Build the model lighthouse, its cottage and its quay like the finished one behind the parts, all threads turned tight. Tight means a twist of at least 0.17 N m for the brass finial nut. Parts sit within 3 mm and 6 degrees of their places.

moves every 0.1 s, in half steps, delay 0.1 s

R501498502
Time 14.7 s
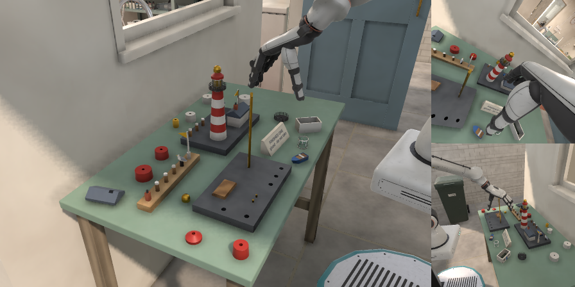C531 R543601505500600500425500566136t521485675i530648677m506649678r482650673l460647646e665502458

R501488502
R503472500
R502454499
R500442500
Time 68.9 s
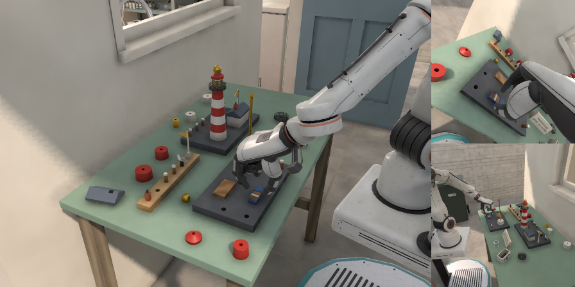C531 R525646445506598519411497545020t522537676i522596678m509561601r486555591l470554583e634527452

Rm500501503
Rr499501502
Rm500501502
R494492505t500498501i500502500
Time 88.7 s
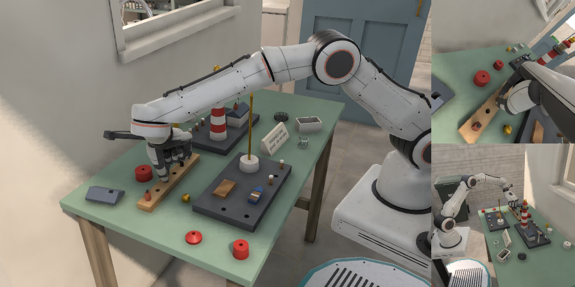C531 R461651468500600505511495599000t521552676i523580678m509562599r486557588l470557580e561559442

Rm500500496r500501496l500501497
R503494500m500500496r499501496l500501497
R503474500m500500496r499501496l500501497
R506448498m500501496l500501497
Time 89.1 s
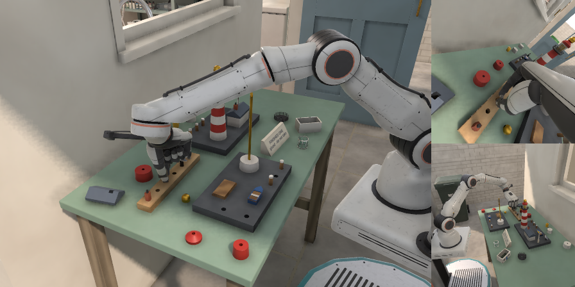C531 R461651468500600505511495599000t521552676i523580678m509562594r486558583l470558575e561559442

R518424487500508500500
R533414477500516500500m500502498r500502499l500501499
R546420465500526500500
R557430458500534500500
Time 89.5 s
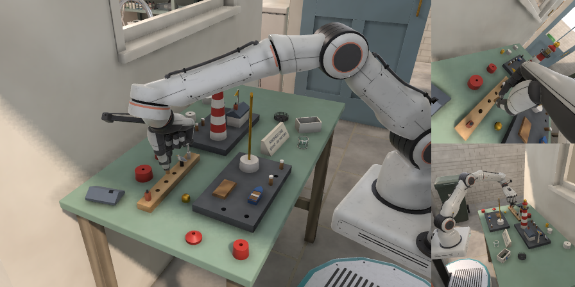C531 R465636465500600504517496598000t521552676i523580678m509563590r486559580l469559573e565554442

R560438456500538497500m500500499r499502499
R564444457500540497500
R569450460500540497500
R574456466500538497500
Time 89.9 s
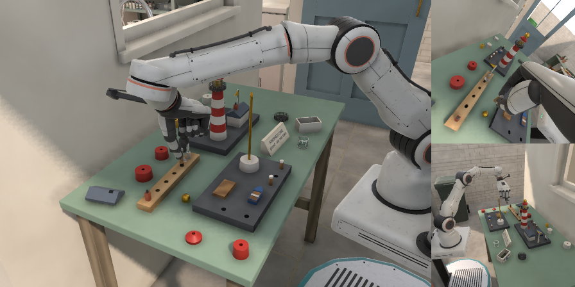C531 R477623456500600505543496590000t521552676i523580678m509564589r485561580l469560573e569551439

R581464471499540496500
R586472477499540496500
R591482489500540497500
R595492496500540497500
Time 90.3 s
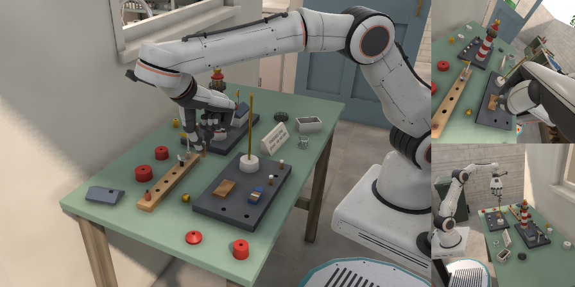C531 R493615450501600504566496575000t521552676i523580678m509564589r485561580l469560572e576545439

R594504507499540496500
R593514514499540496500
R591524524499540496500
R584532532499540496500
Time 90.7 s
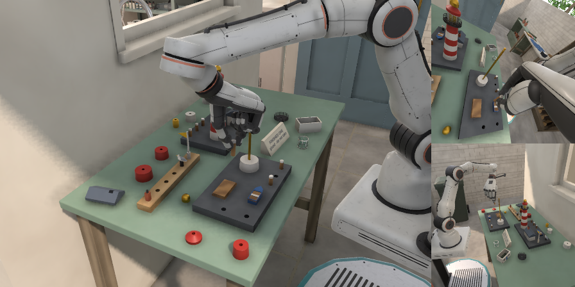C531 R512615450502600503585497552000t521552676i523580678m509564589r485561580l469560572e587538443

R578540540499540496500
R571546544500540497500
R565552547500540497500
R563558551499538498500
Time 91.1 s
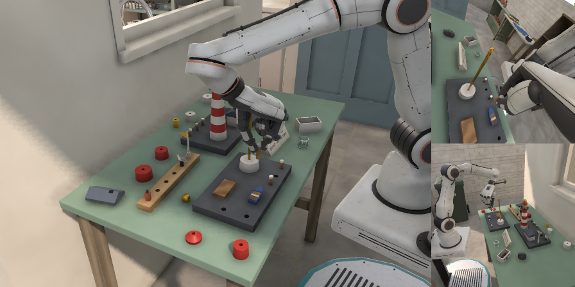C531 R529623458503600502597496525000t521552676i523580678m509564589r485561580l469560572e595533448

R559562549499530498500
R553566542499520498500
R535560528500510500500
R518544514
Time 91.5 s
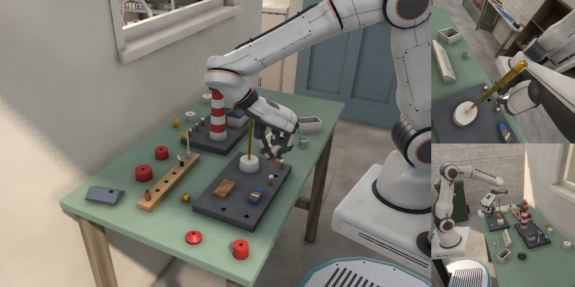C531 R541637468505600501600495503000t521552676i523580678m509564589r485561580l469560572e598532453

R507524505
hold
R501498502500500500500
hold
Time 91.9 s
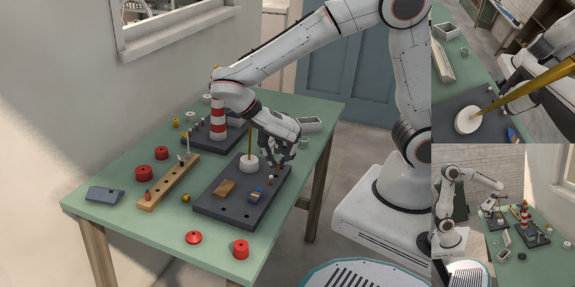C531 R543644470504600501600496502000t521552676i523580678m509564589r485561580l469560572e597533453

hold
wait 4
R503502500499500498500
R502506499
R500508500497500497500
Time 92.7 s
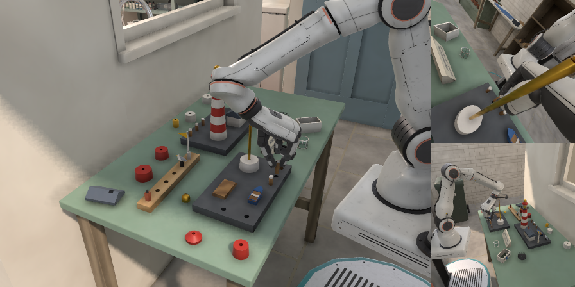C531 R543644470505600500600495502000t521552676i523580678m509564589r485561580l469560572e597533454

R500510500
R501510502
R503510500
R503510500
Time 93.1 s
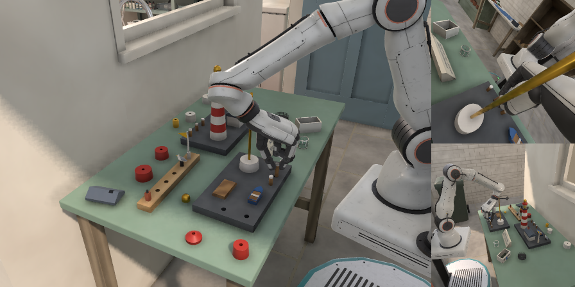C531 R543646470507600499600493502000t521552676i523580678m509564589r485561580l469560572e594534454

R503510500t502510497i501491497
R503510500
R503510500
R503510500
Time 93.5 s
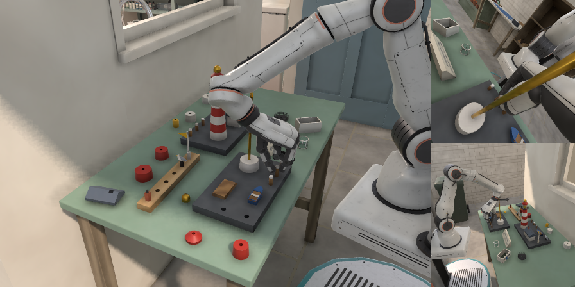C531 R543649470507600500600493502000t522552676i523580678m509564589r485561580l469560572e593534454

R503508500
R501506502
R503498500
R503498500
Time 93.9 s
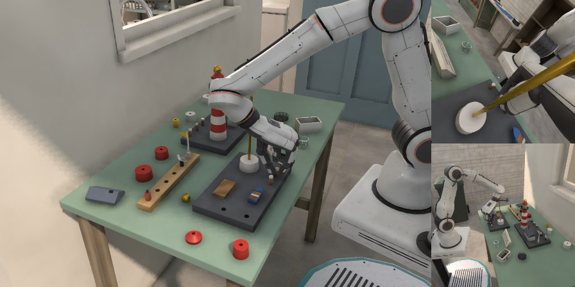C531 R543650470506600499600494502000t522552676i523580678m509564589r485561580l469560572e593534454

hold
hold
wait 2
R501498502t501507498i501493498
Rt500502499i500498499
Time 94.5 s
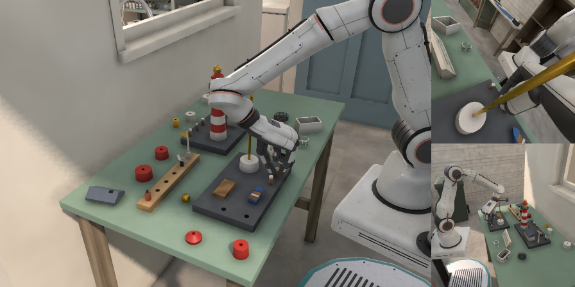C531 R543650470506600499600494502000t522552676i523580678m509564589r485561580l469560572e593534454

Rt500499500i500501500
Rt500499500i500501500
Rt500499500i500502500
R503496500t500498500i499502500
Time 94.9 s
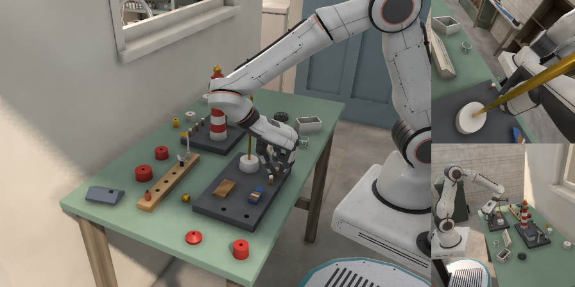C531 R543650470507600499600494502001t522550676i523581678m509564589r485561580l469560572e593534454

R503484500t500494500i499507500m500499502r500499502l500499502
R503472500t500494500i499507500m500500503r500500505l500500504
R501466502t500496500m500498510r500499506l500498505
R501468502m500499506r500499504l501497508
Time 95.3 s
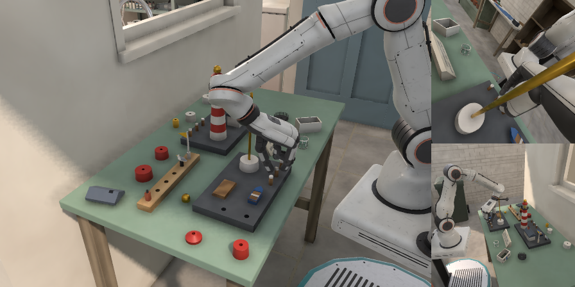C531 R543647470506600499600494502009t522545676i522587678m509563591r485560582l468559574e594534454

R501480502m499499510r501496506
Rm499500507r500498506l501498504
R503500500m500500507r500499506l501500502
Rr500500503l501500502
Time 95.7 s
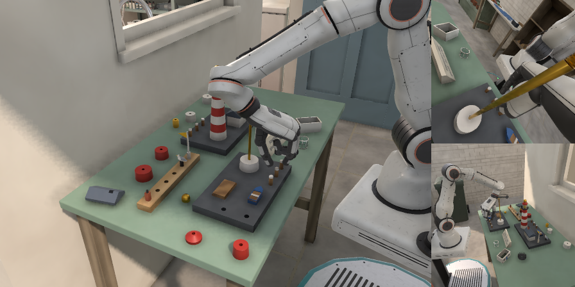C531 R543643470506600499600494502011t521544676i522589678m509561602r486557590l469556582e596533454

Rr500500502l501500502
hold
Rr500500501
R503488500t500495500i500505500
R506466500t500489500i500511500
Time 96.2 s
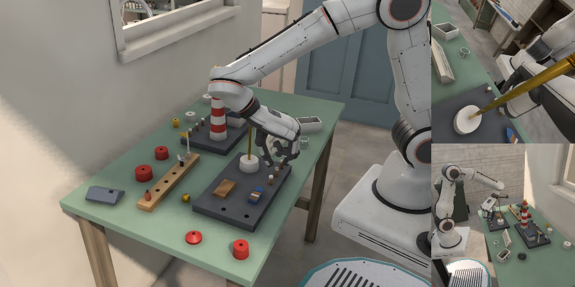C531 R543643470506600499600494502011t521544676i522589678m509562605r486557593l470555585e596533454

R514440495t500484500i500516500
R526422488t500485500i499515500
R541414480
R558420473
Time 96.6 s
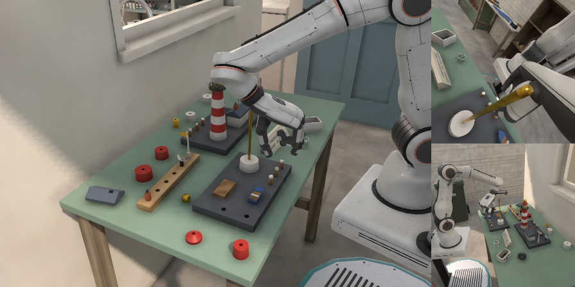C531 R545631468506600499600494502034t521528676i522605678m509562605r486557594l470555585e604530453

R572428466
R582436463
R588444470
R593452488499500496500
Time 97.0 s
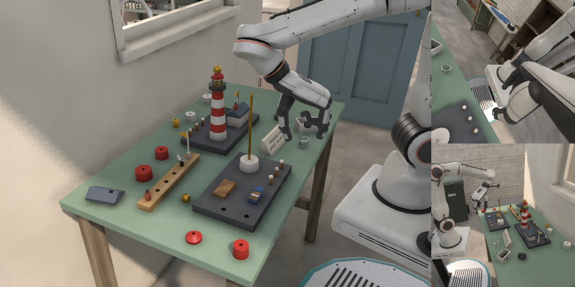C531 R560615461505600499600495502040t521524676i521609678m509562605r486557594l470555585e623527450

R594458510
R593466536
R586476558
R579484574
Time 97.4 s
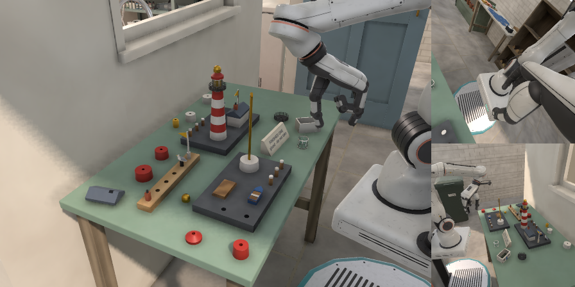C531 R579606463504600499600496502040t521524676i521609678m509562605r486557594l470555585e645528448

R569490581500502494500
R559494582500506494500
R550496578502512496500
R545498575502516496500
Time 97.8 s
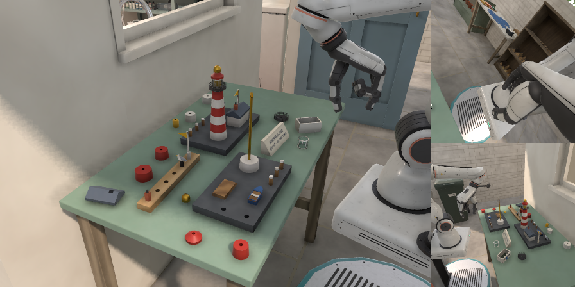C531 R594603479504600497600496500040t521524676i521609678m509562605r486557594l470555585e654530441

R539500572500520497500
R534502569499524498500
R534502569499528498500
R532502570500532500500
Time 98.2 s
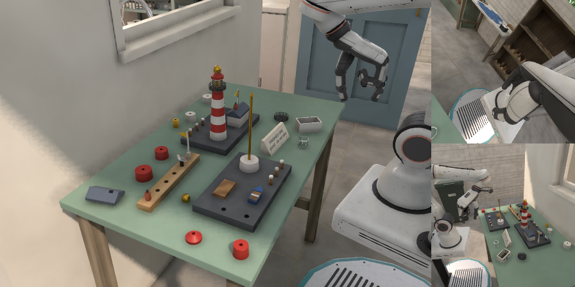C531 R603603494504600494599495485040t521524676i521609678m509562605r486557594l470555585e648530436

R530502570498534501500
R528504571498536501500
R527508573498536501500
R525510574498536501500
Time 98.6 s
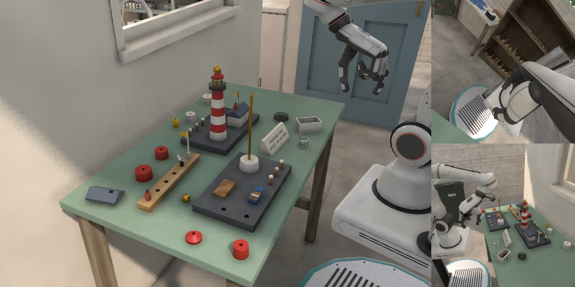C531 R609603509501600491592496461040t521524676i521609678m509562605r486557594l470555585e636527441

R521510575500538503500
R514514573500538503500
R505518573500536503500
R495522571500536503500
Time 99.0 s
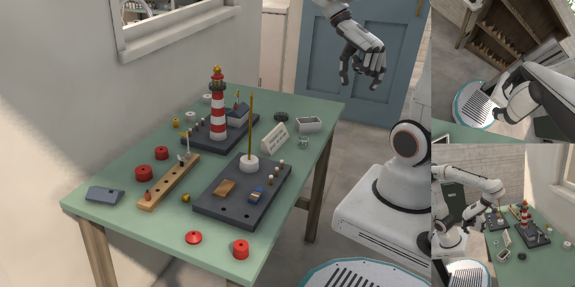C531 R613606525495599489577496437040t521524676i521609678m509562605r486557594l470555585e627527456

R484526567500536506500
R472530559501536507500
R462534547502538506500
R452536537502536506500
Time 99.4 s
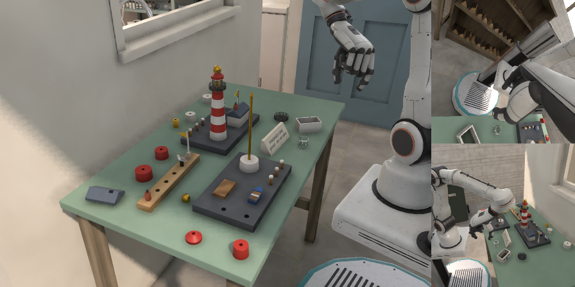C531 R609611539489599489557497418040t521524676i521609678m509562605r486557594l470555585e622530474

R447540531502536506500
R446542529502536506500
R444552528504536507500
R443568526504534507500
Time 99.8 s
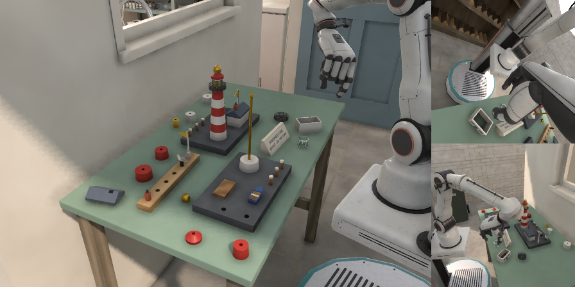C531 R598620547485599492533498406040t521524676i521609678m509562605r486557594l470555585e619534485

R449578521504528507500
R461584516502520506500
R475578511502512506500
R487564503
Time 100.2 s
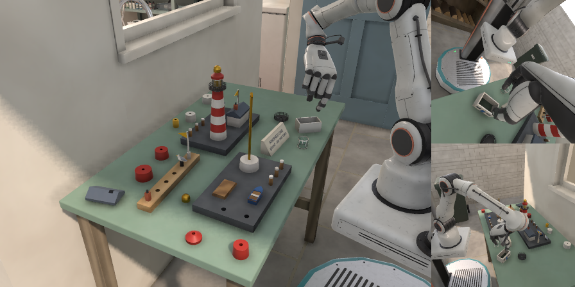C531 R587636553481598497513499401040t521524676i521609678m509562605r486557594l470555585e617539494

R496540498
hold
R502502499
hold
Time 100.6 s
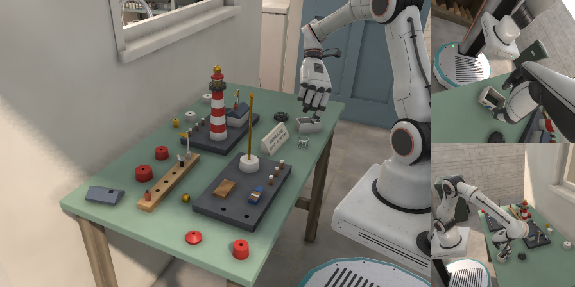C531 R585646553479598497511500401040t521524676i521609678m509562605r486557594l470555585e616541497

hold
hold
R500498497
R499500496
hold
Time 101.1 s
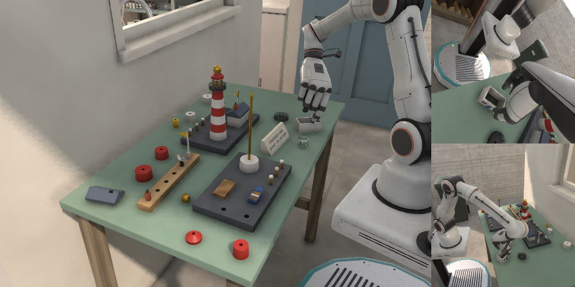C531 R585646553479598498511500401040t521524676i521609678m509562605r486557594l470555585e616541496

hold
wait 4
R500510500
R500524500502502499500
R500532500
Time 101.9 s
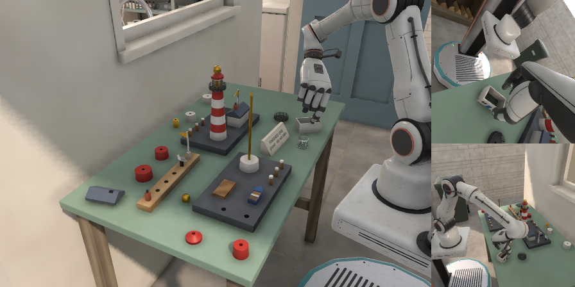C531 R585647553479598498511500401040t521524676i521609678m509562605r486557594l470555585e616541497

R502530499
R502522499
R502512499
hold
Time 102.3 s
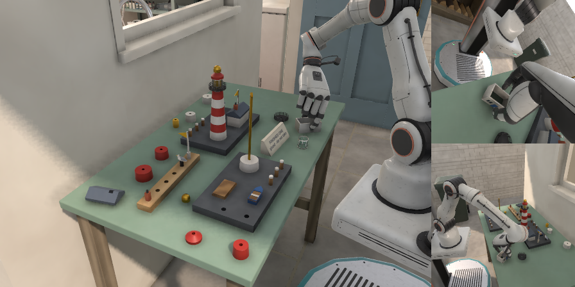C531 R585654554480598498510500401040t521524676i521609678m509562605r486557594l470555585e615543499

hold
hold
Rt500507500i500494500
Rt500512500i500488500
Rt500502500i500496500
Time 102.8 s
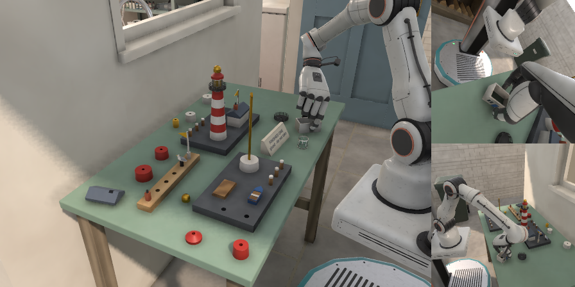C531 R585654554480598499510501401038t521525676i521608678m509562605r486557594l470555585e615543499

Rt500505499i500495499m500500499r500500499l500500499
Rt500509498i501491498m500500496r500500496l500500497
Rt501517497i502485497m500499495l501501496
Rm500500495r500500496l501501496
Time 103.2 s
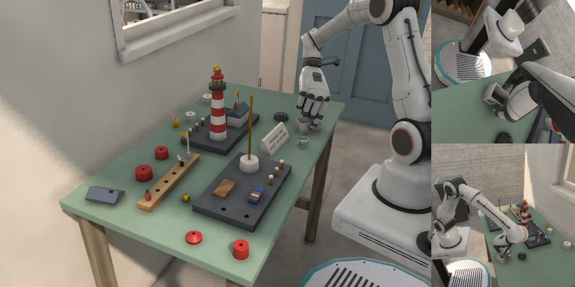C531 R585654554480598499510501401027t521532676i521600678m509562604r486557592l470555583e615543499

Rm500500495r500500496l501501496
Rm500500496r500500496
Rm500500496r500501496l501501497
Rm500500496r500501496l500501497
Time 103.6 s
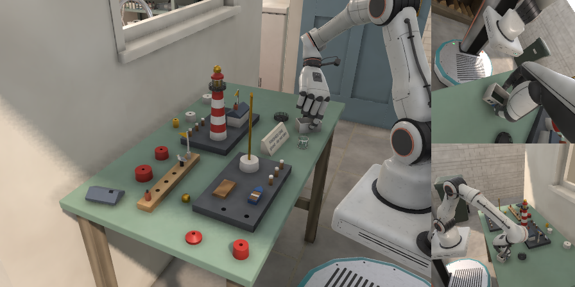C531 R585654554480598499510501401026t521534676i522600678m509562597r486557587l470557578e615543499

Rm500500496r500501496l500501497
Rm500500496r499501496l500501497
R500486497
R502464496500498500500t502513498m500502498r499502498l500501498
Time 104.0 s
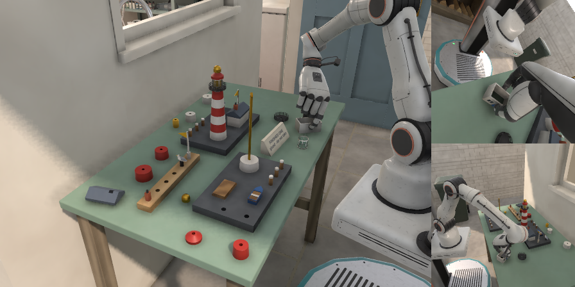C531 R585654554480598499510501401026t521534676i522600678m509562592r486558582l470558575e615543499

R503446479500492500500
R507442451500482500500
R510448435500474500500m500501499r500502499
R511460434499466498500
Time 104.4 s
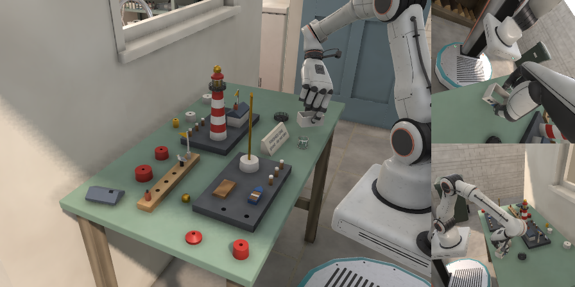C531 R586644549479598498517501401027t522534676i522600678m509563590r486560580l469559573e616538492

R509472441497462500500
R508480448497462500500
R506484452497462497500
R507486457497462497500
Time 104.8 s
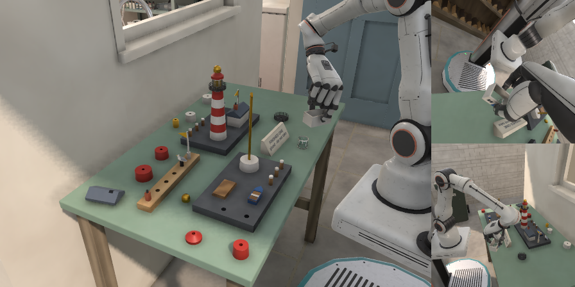C531 R588637536480598493542502409027t522534676i522600678m509564589r486561580l469559573e617533480

R507486457497462497500
R507486457499460498500
R504486456499462498500
R504486456499462498500
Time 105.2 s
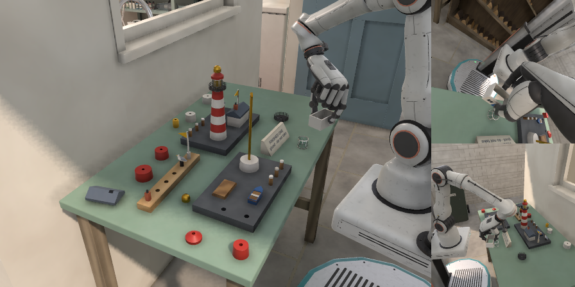C531 R589634526484598488566502425027t522534676i522600678m509564589r486561580l469559573e618530472

R504486456499462498500
R501488456499462498500
R500488455499462498500
R499488456499462498500
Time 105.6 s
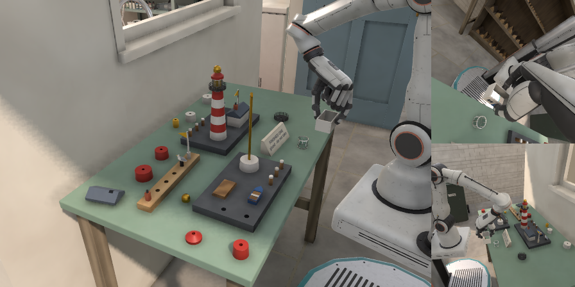C531 R590632516488598484585501447027t522534676i522600678m509564589r486561580l469559573e621528462

R497488454499462498500
R496488456497462500500
R493490456497462500500
R491490457500462500500
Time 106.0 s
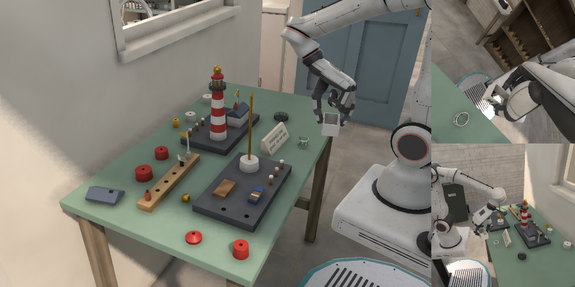C531 R590629506494598481597501474027t522534676i522600678m509564589r486561580l469559573e626527453

R490490455500464500500
R489492457500464500500
R486492457497462500500
R484492458497462500500
